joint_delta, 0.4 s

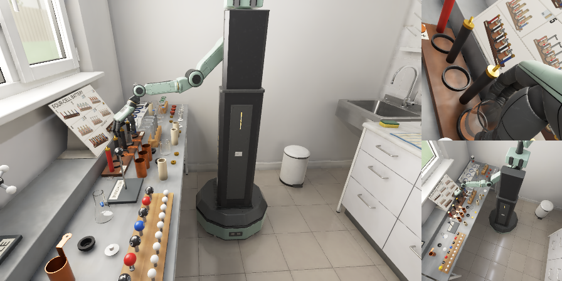R joints -109 41 46 16 -53 -28, -217 685 89, 1 1 -100, -65 76 0, 54, tips 20 17 149, 31 91 150, 8 91 150, -13 52 67. Torso joints 739. Base. Camera -1436 253 627, 90 -5 -44, -5 -100 1

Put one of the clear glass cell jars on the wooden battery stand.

R500497514498489504508t499498500i500505500m500507500r500499506 B500500500
